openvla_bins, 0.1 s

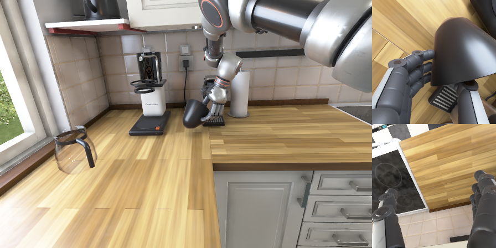R 607 -342 603, 5 92 38, -96 -6 26, 126, tips 0 -75 145, 23 74 147, 0 74 147, -23 74 147. L 85 -29 863, -35 83 43, -53 -55 64, 0, tips 0 8 144, 23 -8 146, 0 -7 146, -23 -6 146. Base. Camera 1238, -5 -92 -38

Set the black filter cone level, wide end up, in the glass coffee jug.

128 128 128 128 128 128 255 128 128 128 128 128 128 128 128 128 128 128 128 126 125 123 140 129 120 0 128 128 128 128 128 128 128 128 128 128 128 128 128 128 128
